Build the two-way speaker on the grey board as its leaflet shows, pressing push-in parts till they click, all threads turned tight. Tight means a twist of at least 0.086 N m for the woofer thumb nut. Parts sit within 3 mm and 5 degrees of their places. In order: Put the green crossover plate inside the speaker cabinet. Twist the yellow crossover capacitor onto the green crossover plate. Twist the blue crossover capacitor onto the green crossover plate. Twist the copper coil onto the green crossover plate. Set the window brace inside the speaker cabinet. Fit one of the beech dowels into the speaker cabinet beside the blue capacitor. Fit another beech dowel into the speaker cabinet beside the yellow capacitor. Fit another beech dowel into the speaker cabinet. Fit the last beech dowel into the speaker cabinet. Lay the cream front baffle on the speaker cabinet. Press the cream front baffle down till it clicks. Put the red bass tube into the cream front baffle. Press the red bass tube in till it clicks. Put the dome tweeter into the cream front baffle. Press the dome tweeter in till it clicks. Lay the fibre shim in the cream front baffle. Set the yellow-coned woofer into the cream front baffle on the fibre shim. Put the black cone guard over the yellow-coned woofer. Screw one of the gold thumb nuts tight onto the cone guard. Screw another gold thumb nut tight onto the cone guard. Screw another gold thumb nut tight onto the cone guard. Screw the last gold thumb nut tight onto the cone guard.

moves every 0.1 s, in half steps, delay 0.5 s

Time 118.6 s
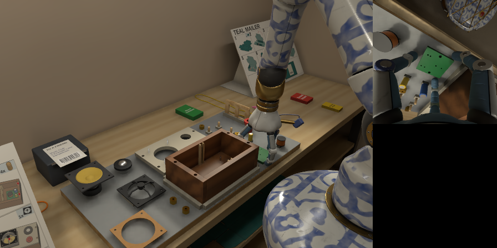C529 R554639452500600500427499432078t500453647i541523646m459524646e555505413

Rt500508500i493496500m507496500
Rt500512500i490494500m510494500
Rt500512500i490494500m510494500
hold
Rt500502499i496498499m504498499
R502506500t500504498i491495498m509495498
Rt500505498i491495497
R500506500
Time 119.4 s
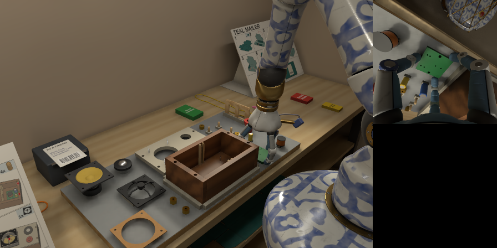C529 R554639452500600500427500432064t500462647i535520647m464521647e556505413

R500506502m509496498
R500508502
Ri492496499
Rt500504499
hold
hold
